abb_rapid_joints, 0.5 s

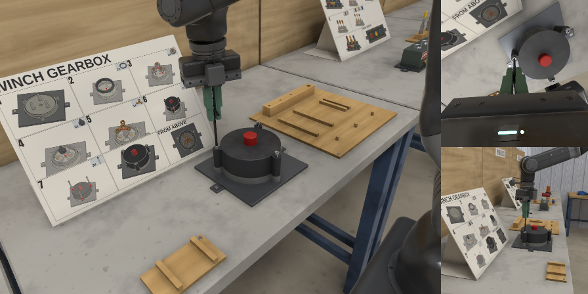R joints -13 26 85 1 70 -138, 522 40 150, -2 1 -100, -50 -87 0, 4. Torso joints 470. Camera 85 465 464, 59 -59 -55, -73 -68 -6
MoveAbsJ [-12.7,26.0,85.1,0.8,69.6,-137.6], vmax, fine, tool0;
g_MoveTo 4.5;
Set_torso [470.2];

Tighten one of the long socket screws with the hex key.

MoveAbsJ [-12.7,26.2,85.6,0.9,68.9,-127.3], vmax, fine, tool0;
g_MoveTo 0.0;
